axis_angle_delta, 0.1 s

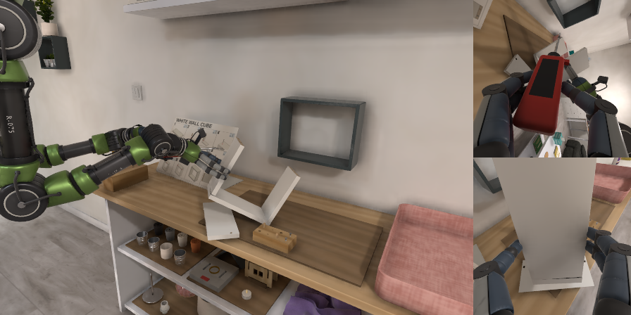R 529 -452 989, 59 -63 -50, -73 -68 0, 93, tips 0 -54 145, 12 57 147, -12 56 147. L 513 -232 1019, 38 -87 -31, -28 -43 86, 35, tips 0 19 141, 12 -33 148, -12 -33 148. Base. Camera -199 -1005 1314, 79 53 -30, 56 -83 1

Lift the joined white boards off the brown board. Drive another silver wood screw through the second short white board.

right position: -0.7 0.7 2.4; rotation: 0.71 0.70 0.00 10.9; gripper: 7.8; thumb: 0.0 4.1 -0.7; index: 0.0 -3.6 -0.3; middle: 0.0 -3.7 -0.3
left position: 0.0 0.0 0.0; gripper: 2.0; thumb: 0.0 -3.1 -1.8; index: 0.0 3.5 -1.1; middle: 0.0 3.4 -1.1
base: 0.0 0.0 0.0
